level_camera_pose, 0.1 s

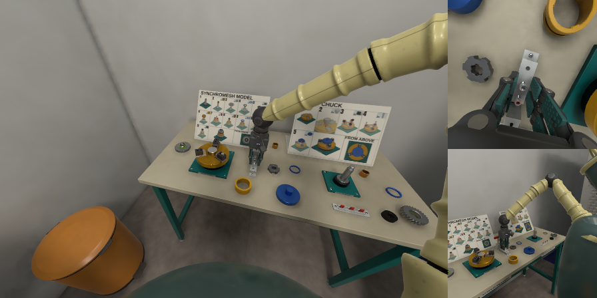R 156 515 539, 0 100 0, -97 0 25, 26. Base. Camera 568, 0 64 77, 100 0 0
R539629385500600500403500525026 B500500500

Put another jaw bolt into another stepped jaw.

R539629385501600500403500525001
